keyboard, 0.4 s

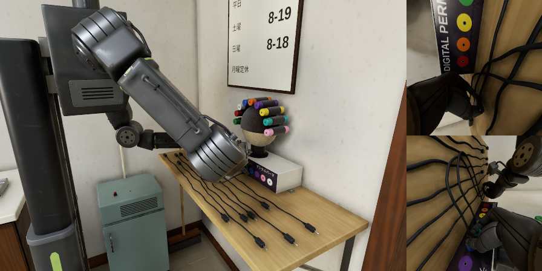R 159 407 827, 61 73 31, -46 0 89, 2, tips 12 29 105, 14 49 106, 6 38 53, -9 36 47, -19 35 43. L 27 430 1031, -31 73 61, -89 0 -45, 9, tips 12 -24 105, 13 -54 105, 5 -37 62, -8 -34 56, -18 -33 50. Base. Camera 444, -1 29 96, 100 2 0

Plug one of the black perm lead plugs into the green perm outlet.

R> d1 f1 x2 L> d1
